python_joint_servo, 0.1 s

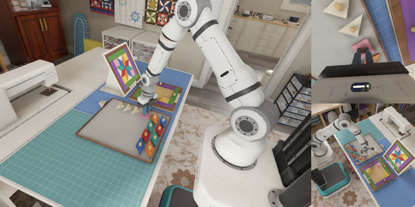R joints 29 47 112 0 20 -2, 485 -235 33, 0 0 -100, -44 -90 0, 12. Torso joints 530. Base. Camera 270 488 662, 18 -78 -59, -94 -31 12
arm.servo_j([0.505, 0.826, 1.959, -0.007, 0.351, -0.043])
arm.gripper.move(0.012)
torso.move(0.530)
base.move(0.000, 0.000, 0.000)

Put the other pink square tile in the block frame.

arm.servo_j([0.505, 0.817, 1.962, -0.007, 0.357, -0.042])
arm.gripper.move(0.000)
